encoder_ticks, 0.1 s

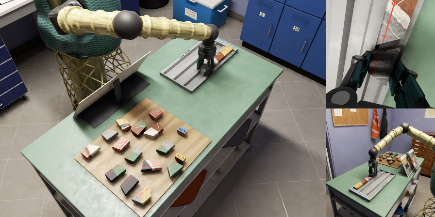R joints 114 12 57 94 -65 -63 -12, 732 96 51, -1 0 -100, 99 -15 -1, 47. Torso joints 609. Base. Camera 1223 -1081 1210, -35 54 -77, 84 54 0
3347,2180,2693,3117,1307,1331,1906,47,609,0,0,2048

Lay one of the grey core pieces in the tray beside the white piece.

3345,2174,2692,3113,1304,1338,1909,39,609,0,0,2048
